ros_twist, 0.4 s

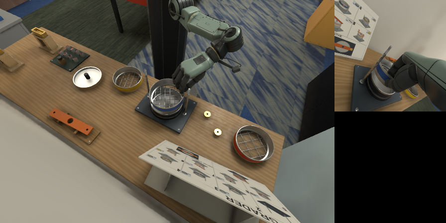R 476 -83 123, 5 -36 -93, 20 -91 36, 0, tips 20 45 148, 27 64 150, 5 61 150, -16 68 145. Base. Camera 868 -249 656, -48 12 -87, 23 97 0

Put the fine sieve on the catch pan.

twist: {linear: {x: -0.002, y: -0.005, z: -0.027}, angular: {x: -0.02, y: -0.03, z: -0.02}}
gripper: {position: 0.000}
thumb: {thumb_x: 0.000, thumb_y: 0.000, thumb_z: 0.000}
index: {index_x: 0.000, index_y: 0.000, index_z: 0.000}
middle: {middle_x: 0.000, middle_y: 0.000, middle_z: 0.000}
ring: {ring_x: 0.000, ring_y: 0.000, ring_z: 0.000}
cmd_vel: {linear: {x: 0.000, y: 0.000}, angular: {z: 0.000}}
